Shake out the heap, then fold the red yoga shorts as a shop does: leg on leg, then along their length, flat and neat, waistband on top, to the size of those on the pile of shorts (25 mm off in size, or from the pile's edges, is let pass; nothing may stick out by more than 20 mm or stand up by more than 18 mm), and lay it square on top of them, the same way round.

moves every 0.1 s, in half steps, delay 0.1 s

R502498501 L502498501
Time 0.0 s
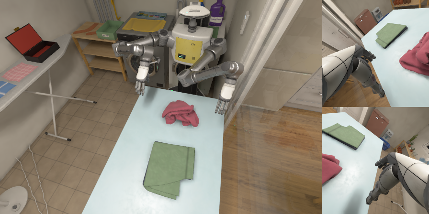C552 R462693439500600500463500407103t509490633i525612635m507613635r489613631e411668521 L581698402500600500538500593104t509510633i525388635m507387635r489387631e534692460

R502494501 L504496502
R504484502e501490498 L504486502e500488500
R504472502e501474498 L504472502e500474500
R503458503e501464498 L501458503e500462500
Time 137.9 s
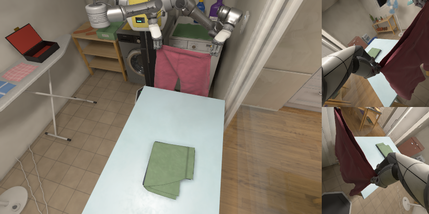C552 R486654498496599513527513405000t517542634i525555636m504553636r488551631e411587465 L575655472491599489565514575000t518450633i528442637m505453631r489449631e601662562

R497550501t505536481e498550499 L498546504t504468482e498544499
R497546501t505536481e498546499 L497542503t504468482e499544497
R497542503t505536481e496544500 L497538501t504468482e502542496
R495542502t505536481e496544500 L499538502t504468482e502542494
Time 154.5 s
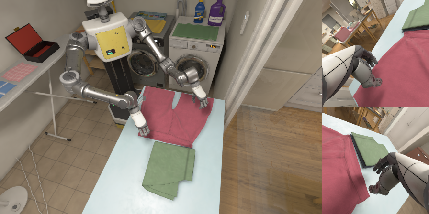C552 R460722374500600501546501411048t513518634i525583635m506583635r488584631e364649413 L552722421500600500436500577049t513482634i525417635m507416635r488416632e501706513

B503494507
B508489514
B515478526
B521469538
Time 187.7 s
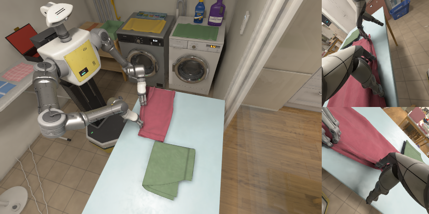C552 R435738397480598503597521485103t509490633i525609636m506613636r488613631e370645340 L447742455500600498490502599104t509510633i525393636m506387635r488387632e410736545

R475486503 L472484504500502500500
R475482503 L475476503500504500500
R477474503 L480472502
R478468502 L482470501502502501500
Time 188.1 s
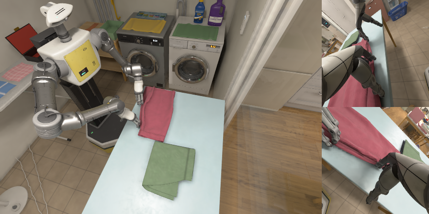C552 R430736398480598503597521485103t509490633i525609636m506613636r488613631e367643339 L442738455501600498492502600104t509510633i525393636m506387635r488387632e409737545

R481468503 L484474502502502501500
R486474503 L488478502500504500500e507500488
R492486503499500502500 L495488502
R497494501
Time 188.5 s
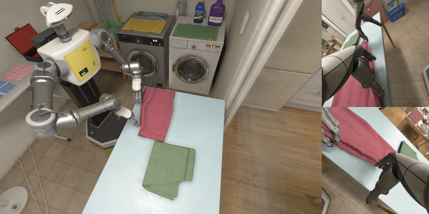C552 R427730398480598503597521485103t509490633i525609636m506613636r488613631e364639337 L439733455501600498494502600104t509510633i525393636m506387635r488387632e411736543

hold
hold
hold
R497490501e502492501 L497490501e503492499
R497476501e502478501 L497476501e503478499
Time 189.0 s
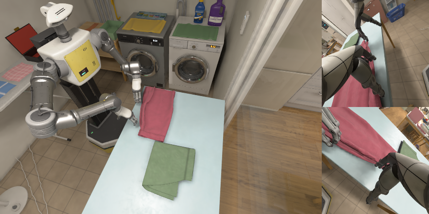C552 R427730398479598503597521485103t509490633i525609636m506613636r488613631e364639337 L439733455500600498494502600104t509510633i525393636m506387635r488387632e411736543

R499460502e502464501 L499460502e503464499
R498450504e502456501 L499450502e506456496
R498446504e500454500 L499448502e507454494
R497450501e500454500 L497450501e506456496
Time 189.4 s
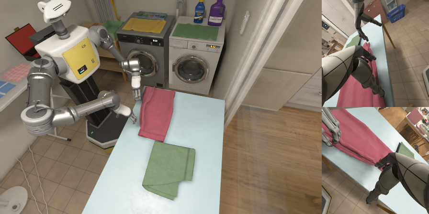C552 R427723398479598503597521485103t509490633i525609636m506613636r488613631e363632337 L439726455500600498494502600104t509510633i525393636m506387635r488387632e411730542

R497456501e500458500 L497456501e503456499
R499460502e502462501 L499460502e500458500
R499458502e502462501 L499458502e500458500
R499456502e502458501 L499456502e503456499
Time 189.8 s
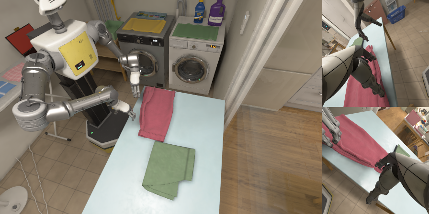C552 R427713398479598503597521485103t509490633i525609636m506613636r488613631e363622337 L439716455500600498494502600104t509510633i525393636m506387635r488387632e412721542

R497456501e502458501 L497456501e503456499
R497460501e502460501 L497460501e500458500
R497470501e504468502 L499470502e492460503
R499484502 L499484502e492476503
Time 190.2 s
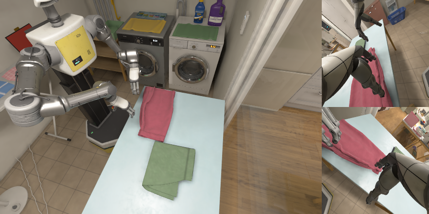C552 R427704398479598503597521485103t509490633i525609636m506613636r488613631e363613337 L439707455500600498494502600104t509510633i525393636m506387635r488387632e412712542

Le497492501
hold
hold
hold
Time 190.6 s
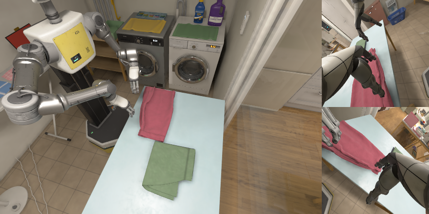C552 R427703398479598503597521485103t509490633i525609636m506613636r488613631e364611337 L439706455500600498494502600104t509510633i525393636m506387635r488387632e411709543

R502504510 L504504506502492501500
R508512518500498500500 L510512513502486501500
R512518522 L515518517503482503500
R513522525500498500500 L517520518503478503500
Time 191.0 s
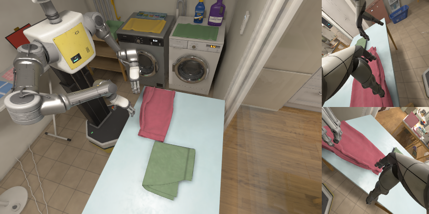C552 R428704399479598503597521486103t509490633i525609636m506613636r488613631e366612338 L440707456500600499489501599104t509510633i525393636m506387635r488387632e409709543

R514526529 L518522518504476502500
R516526530501498498500 L520524519506474502500
R519528532499496497500 L521528522506472502500
R519530534 L523528523506470502500
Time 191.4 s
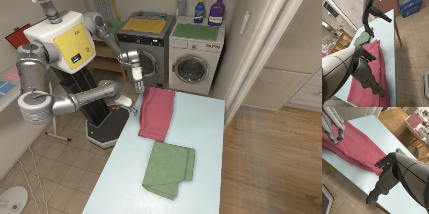C552 R431709405479598503597521487103t509490633i525609636m506613636r488613631e372617341 L444712460497600502472497596104t509510633i525393636m506387635r488387632e405710545

R520532536500498500500 L522528524506470502500
R520532536500498500500 L524530525506468502500
R520532536501496498500 L525530523506468502500
R520532534 L525530523506468502500
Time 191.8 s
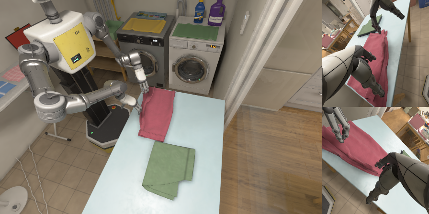C552 R436716412479598502597522489103t509490633i525609636m506613636r488613631e380624347 L449718465494600505452493587104t509510633i525393636m506387635r488387632e400712546

R519532534500498500500 L523528523508470501500
R519532534500498500500 L523528523508470501500
R517530533499496497500 L523528523506472502500
R516526530 L521526522504472502500
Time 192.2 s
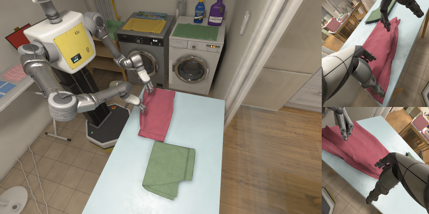C552 R440724419478598502597522491103t509490633i525609636m506613636r488613631e386630353 L455725470490599508433488574104t509510633i525393636m506387635r488387632e396713545

R516524528501498498500 L518522518504474502500
R513524525500498500500 L517522518506478502500
R511528522500498500500 L515526515506482502500
R509530519 L512528512504484500500
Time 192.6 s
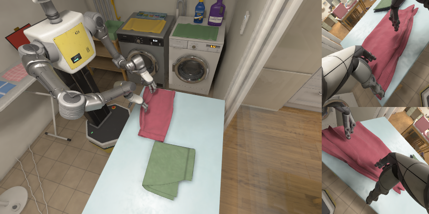C552 R444729425479598501598521493103t509490633i525609636m506613636r488613631e391635358 L459730474486599509421484559104t509510633i525393636m506387635r488387632e394714543

R504530510 L506528507503490499500
R500526504 L499526502
R497524501 L497524501
R497522501 L496522500
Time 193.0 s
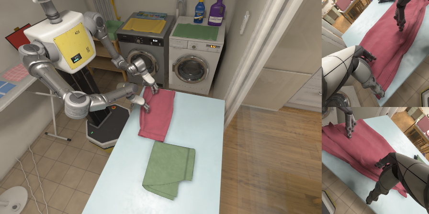C552 R446736427479598501598521494103t509490633i525609636m506613636r488613631e392640361 L461737476485598510417482553104t509510633i525393636m506387635r488387632e392714543

R494514500 L490514502
R489504500 L483504504
R485498500 L478498506
R485498500 L476498505
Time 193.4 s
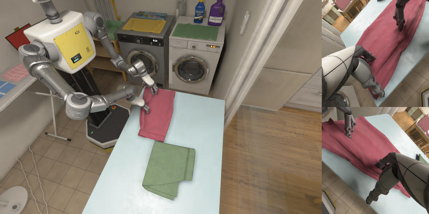C552 R445739427479598501598521494103t509490633i525609636m506613636r488613631e392642362 L460740476485598510417482553104t509510633i525393636m506387635r488387632e389714544

R487498501 L476498505
R487498501 L478498506
R487498501 L478500506
R486498503 L476500505e494500515
